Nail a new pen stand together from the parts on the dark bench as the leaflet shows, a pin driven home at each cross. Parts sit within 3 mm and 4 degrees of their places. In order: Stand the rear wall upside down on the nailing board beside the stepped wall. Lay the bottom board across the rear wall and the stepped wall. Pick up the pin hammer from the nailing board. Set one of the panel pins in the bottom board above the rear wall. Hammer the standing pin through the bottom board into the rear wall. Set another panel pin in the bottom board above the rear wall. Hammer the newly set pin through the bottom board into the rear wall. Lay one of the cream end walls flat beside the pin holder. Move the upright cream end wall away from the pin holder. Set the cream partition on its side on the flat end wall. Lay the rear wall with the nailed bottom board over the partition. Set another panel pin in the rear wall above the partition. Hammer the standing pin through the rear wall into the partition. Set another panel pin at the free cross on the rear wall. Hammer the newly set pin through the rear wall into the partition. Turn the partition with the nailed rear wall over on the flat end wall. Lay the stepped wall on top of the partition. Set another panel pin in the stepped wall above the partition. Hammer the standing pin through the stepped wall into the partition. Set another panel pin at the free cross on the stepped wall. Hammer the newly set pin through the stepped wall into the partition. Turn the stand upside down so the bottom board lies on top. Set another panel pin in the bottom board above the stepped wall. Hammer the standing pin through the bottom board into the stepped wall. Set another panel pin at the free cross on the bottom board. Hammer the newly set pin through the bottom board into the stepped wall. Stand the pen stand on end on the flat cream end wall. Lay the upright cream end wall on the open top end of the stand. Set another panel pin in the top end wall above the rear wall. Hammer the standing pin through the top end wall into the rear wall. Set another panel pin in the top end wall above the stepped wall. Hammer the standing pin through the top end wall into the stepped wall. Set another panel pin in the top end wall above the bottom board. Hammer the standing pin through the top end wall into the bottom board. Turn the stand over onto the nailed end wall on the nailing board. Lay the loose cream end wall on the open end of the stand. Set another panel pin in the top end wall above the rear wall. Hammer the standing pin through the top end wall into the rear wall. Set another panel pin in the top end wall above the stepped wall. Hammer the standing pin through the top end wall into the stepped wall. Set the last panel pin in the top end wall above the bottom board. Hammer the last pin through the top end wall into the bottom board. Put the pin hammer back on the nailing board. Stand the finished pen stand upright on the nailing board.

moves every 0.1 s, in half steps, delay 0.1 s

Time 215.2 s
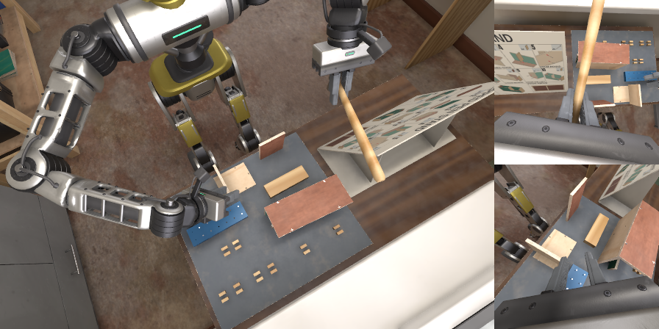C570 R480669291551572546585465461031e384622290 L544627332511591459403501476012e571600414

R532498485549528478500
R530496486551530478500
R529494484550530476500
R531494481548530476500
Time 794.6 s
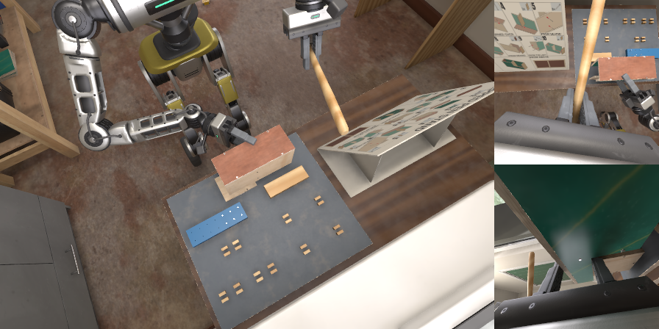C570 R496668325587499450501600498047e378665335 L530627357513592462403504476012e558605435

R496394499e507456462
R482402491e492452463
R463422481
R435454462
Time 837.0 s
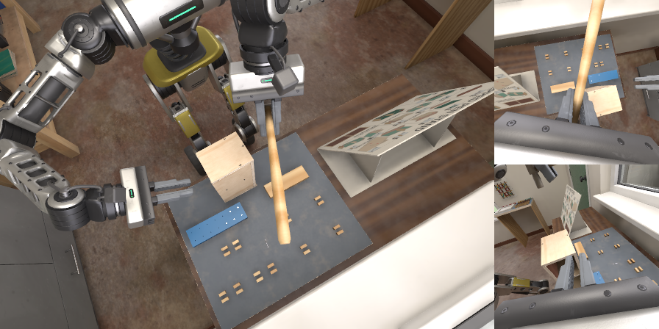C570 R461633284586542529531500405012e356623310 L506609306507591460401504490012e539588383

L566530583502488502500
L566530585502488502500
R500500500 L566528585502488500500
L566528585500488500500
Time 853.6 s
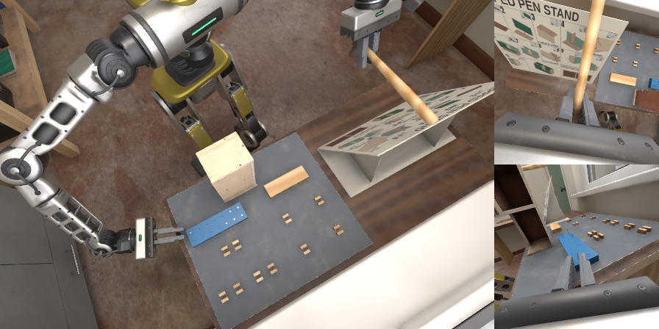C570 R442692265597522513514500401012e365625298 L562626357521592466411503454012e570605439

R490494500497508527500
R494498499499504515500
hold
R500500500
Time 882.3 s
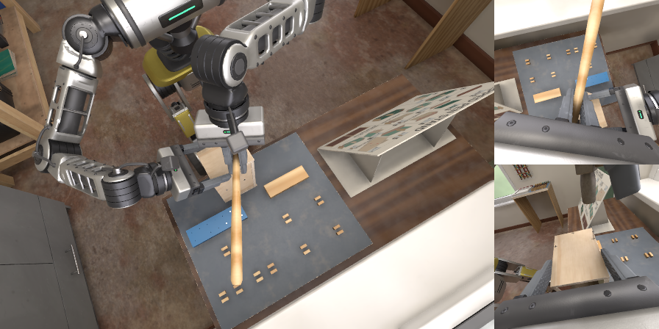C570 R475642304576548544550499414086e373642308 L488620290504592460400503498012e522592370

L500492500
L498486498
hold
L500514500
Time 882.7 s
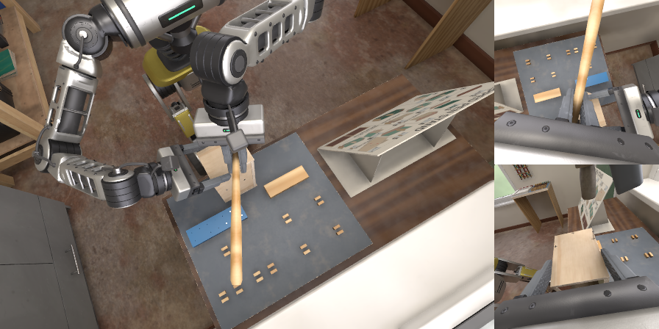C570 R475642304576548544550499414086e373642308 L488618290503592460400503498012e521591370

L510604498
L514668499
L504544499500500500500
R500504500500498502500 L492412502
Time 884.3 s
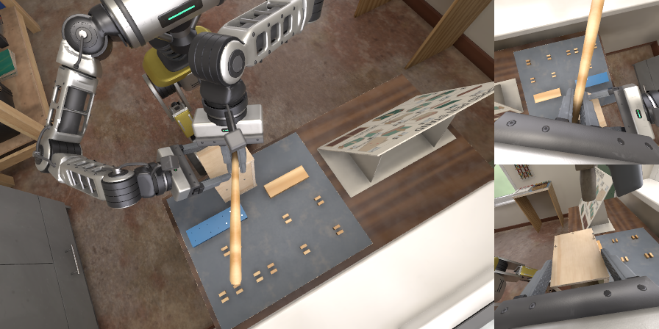C570 R475642304576548544551499414086e373642308 L488619290504592460400503498012e521592370

hold
L508608500
L515682501
L506558501
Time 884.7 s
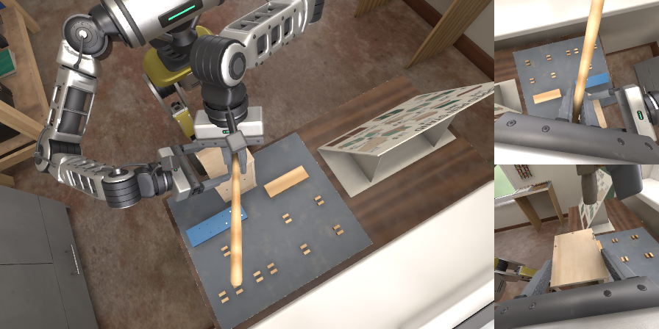C570 R475642304576548544551499414086e373642308 L489626289504591460400504497012e523596370

L495412503
R497506496 L496486493
L506610501
L506540499
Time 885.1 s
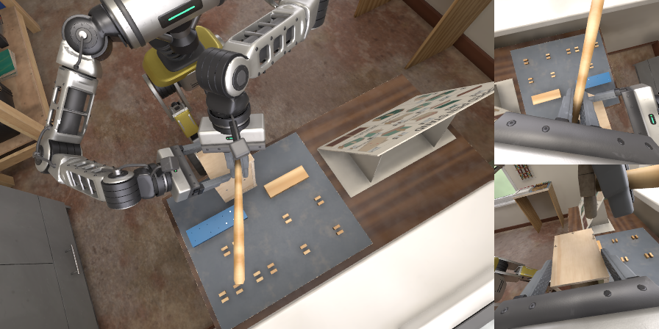C570 R475642304576548544551499414086e373642308 L489628290504591460400504498012e524597370

L494414501
L496488493
L507610503
L506538499
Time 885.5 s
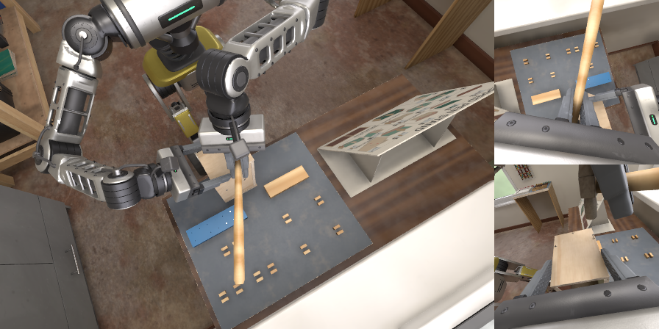C570 R475642304576548544551499414086e373642308 L489629290504591460400504498012e525597370

L492396500
L489380494
L493438506
hold
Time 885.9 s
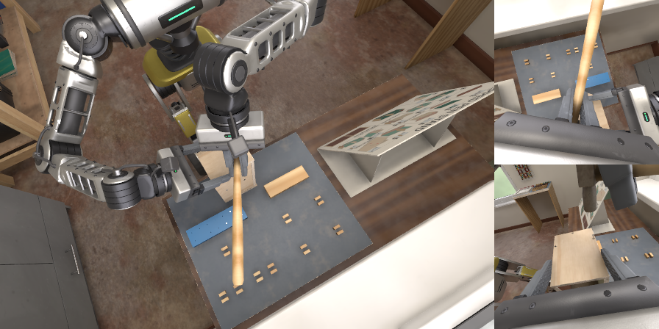C570 R475642303576548545551499414086e373642308 L488621290504592460400503498012e522592370

hold
hold
hold
L508608498
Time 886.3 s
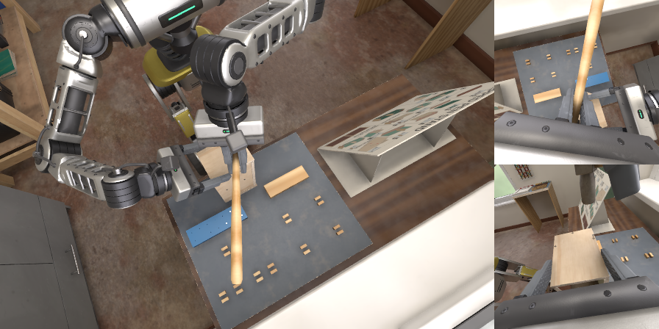C570 R475642304576548544551499414086e373642308 L488620290504592460400503498012e522592370

L514682497
L506556499
L494412499
L498488490
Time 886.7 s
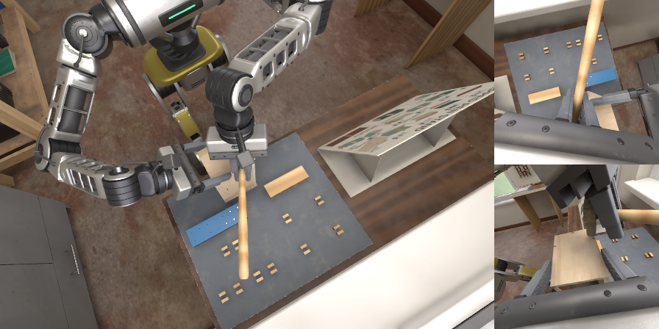C570 R475642304576548544551499414086e373642308 L489633290504592461400503497012e526600370

L507612503
L506540501
L494414501
L496488493
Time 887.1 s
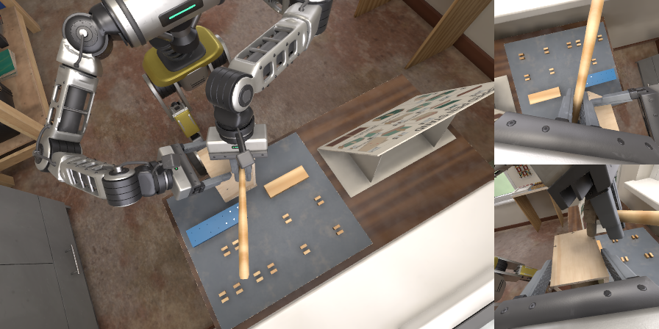C570 R475642304575548544551499414086e373642308 L489633290504592461400503497012e526600370

L507612503e525566501
L506540499
L494396499
L489380494
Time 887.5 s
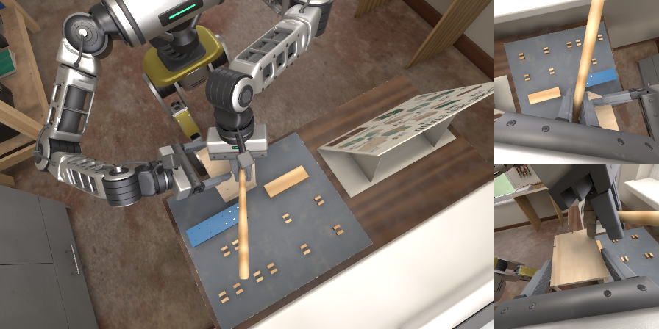C570 R475642304575548544551499414086e373642308 L489633290504592461400503497012e526601370

L493438506
L500492500
hold
hold
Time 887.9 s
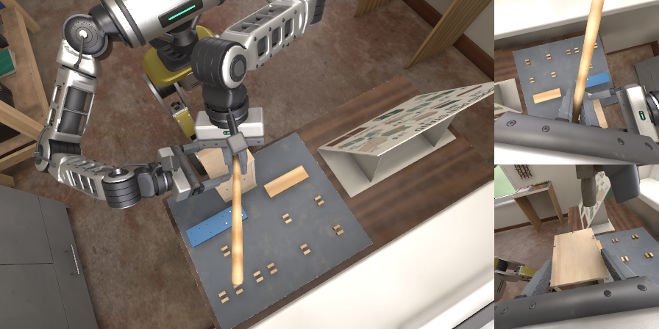C570 R475642304576548544551499414086e373642308 L488621289504592460400503498012e522593370

L508606500
L515680501
L506556501
L495414503
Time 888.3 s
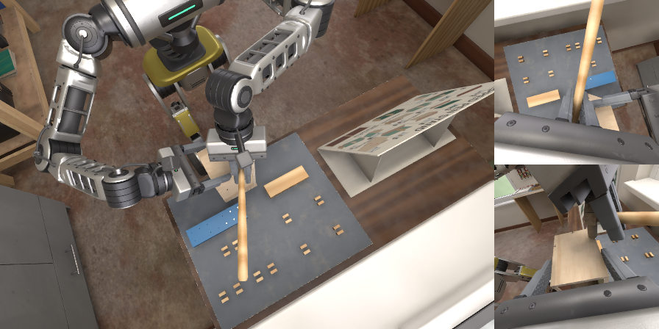C570 R475642304575549544551499414087e373642308 L490637290503592460400502498012e527601371

L498488492
L509610502
L506538501
L492398502
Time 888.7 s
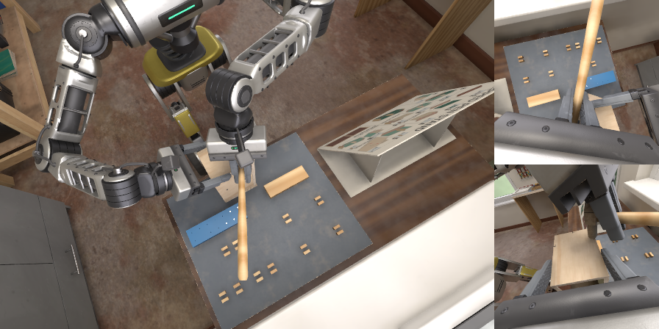C570 R475642304575549544551499414087e373642308 L490637290503592460400502498012e527601371

L488382492
L493438504
hold
hold
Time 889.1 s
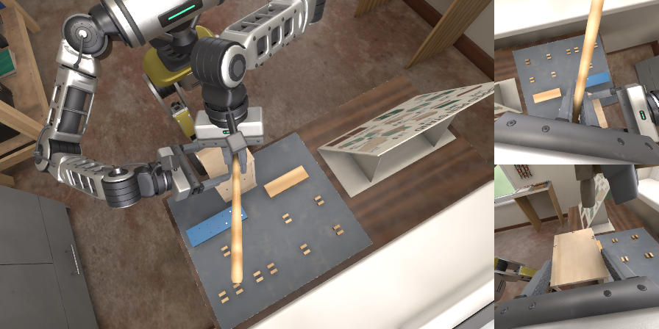C570 R475642304576548544551499414086e373642308 L488621290504592460400503497012e522593370

hold
hold
L508606498
L514680497498500500500
L506554501
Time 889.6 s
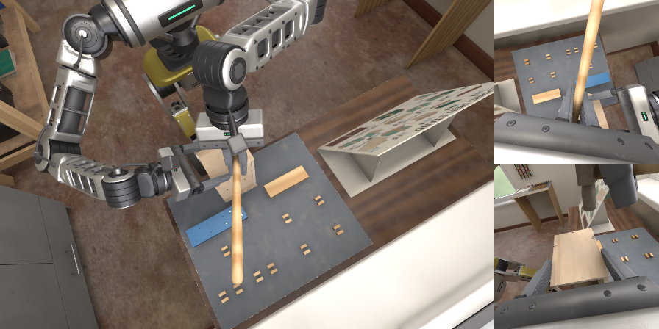C570 R475642304576548544551499414086e373642308 L489628290504591460400504498012e524596370

R500502498500500500500 L498502498
L498504498
R502502500
hold
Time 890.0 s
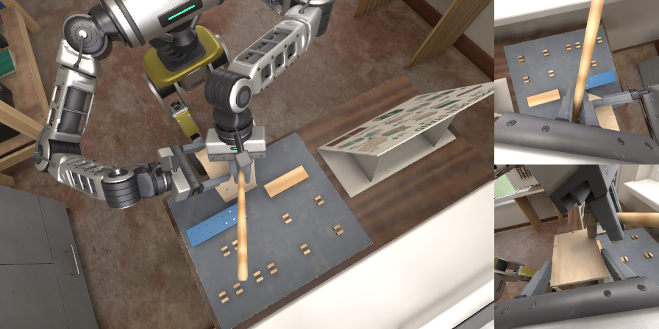C570 R475642304576548544551499414086e373642308 L489637290504591459400503498012e527601371

hold
L497500496500500498500
L495498495
L495504495500500498500
L499510496
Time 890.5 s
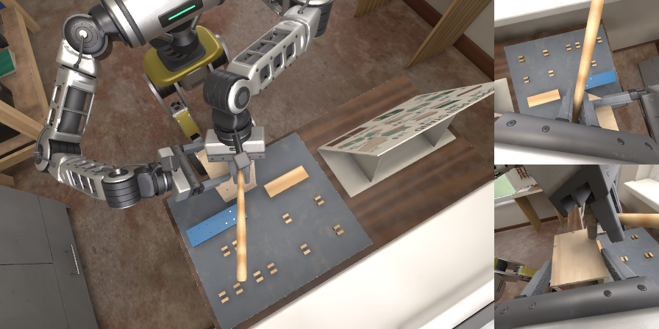C570 R475642304576548544551499414086e373642308 L489637289505591460400504498012e526601370

L500512498
hold
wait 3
L502514498
L502520498
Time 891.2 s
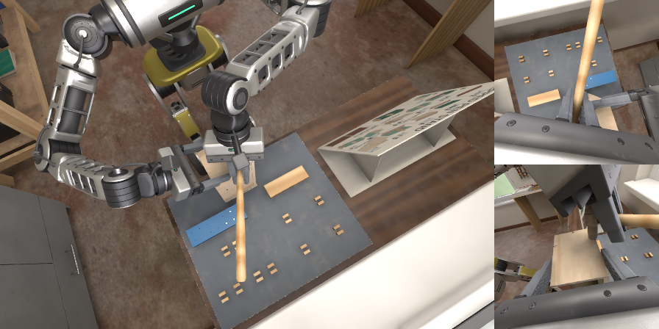C570 R475642304576548544551499414086e373642308 L489637289505592460400504498012e525601370

L503528495
L503538495
L503546495
L505552493
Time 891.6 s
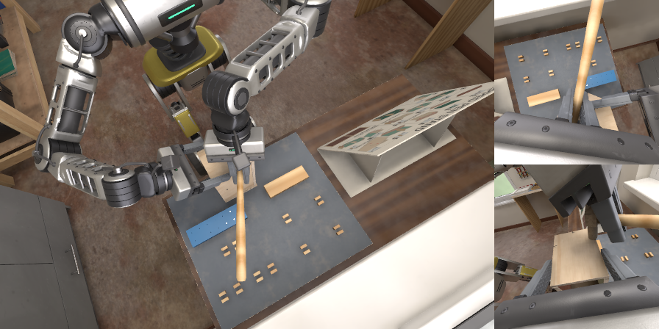C570 R475642304576549544551499414086e373642308 L489637289505592460400504498012e525601370

L505554493
hold
hold
hold
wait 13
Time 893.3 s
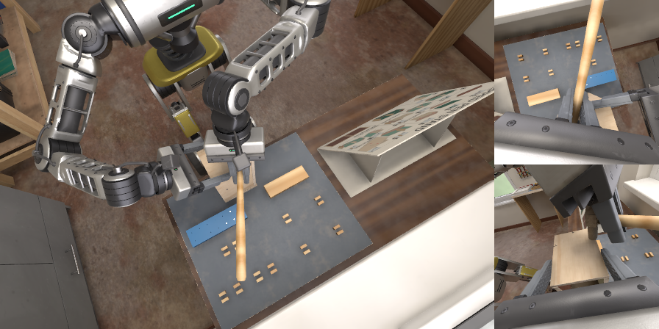C570 R475642304576549544551499414086e373642308 L489637289504592461400504498012e525601370

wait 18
L505548493
L505538493
L503526493
L501518496
L499510496
hold
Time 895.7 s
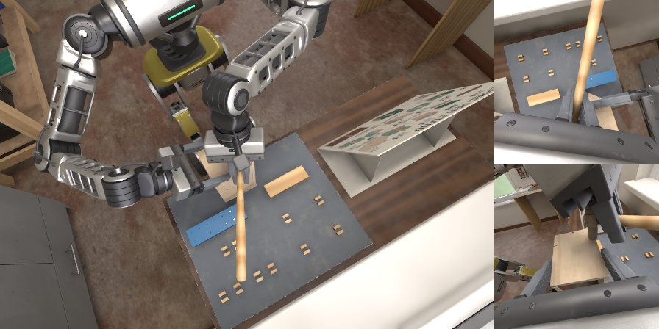C570 R475642304576548544551499414086e373642308 L489637289505592461400504498012e525601370

L500510498
hold
hold
hold
